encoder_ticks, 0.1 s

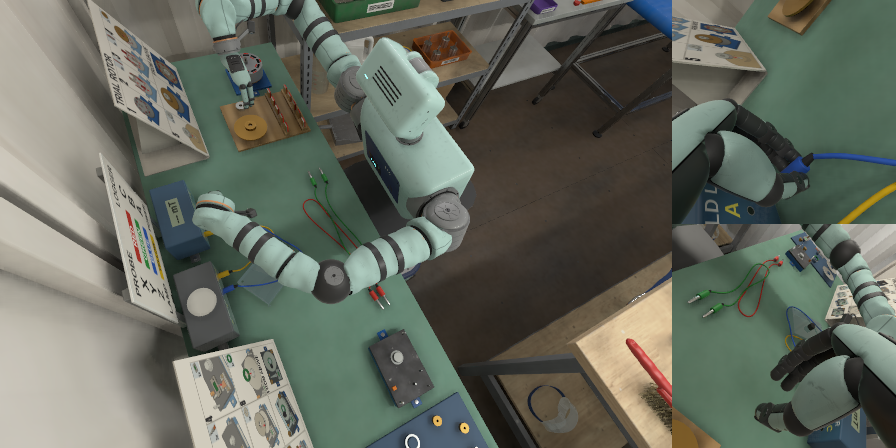R joints 105 105 -66 108 -68 102 93, 415 -297 203, 0 0 -100, 0 100 0, 23, tips 13 22 104, 18 57 105, 3 57 105. L joints 104 30 -70 68 -91 72 125, 580 -79 46, 2 1 -100, 0 100 1, 9, tips 13 -28 104, 17 -48 106, 4 -50 105. Torso joints 141. Base. Camera 551 390 859, -27 -35 -90, -90 43 10
3243,3239,1301,3277,1279,3203,3105,23,13,22,104,18,57,105,3,57,105,3227,2394,1247,2825,1015,2869,3469,9,13,-28,104,17,-48,106,4,-50,105,141,0,0,2048

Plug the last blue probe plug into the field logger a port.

3243,3239,1301,3277,1279,3203,3105,23,13,21,104,18,57,105,3,58,105,3225,2385,1246,2815,1013,2861,3467,0,15,-44,99,17,-37,102,4,-44,102,141,0,0,2048
